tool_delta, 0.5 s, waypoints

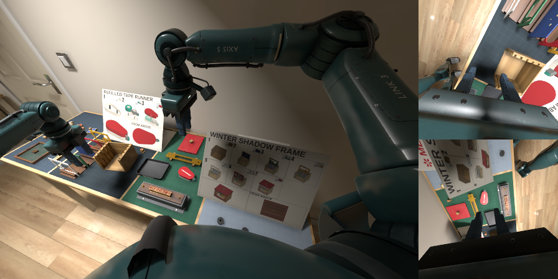R -74 267 336, 0 100 0, -30 0 -96, 26. L -501 432 359, 0 100 -1, 0 1 100, 54. Base. Head -17 43. Camera 609, 0 68 73, 100 0 0

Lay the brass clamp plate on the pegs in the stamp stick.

R500500500 L500500500 B511493420
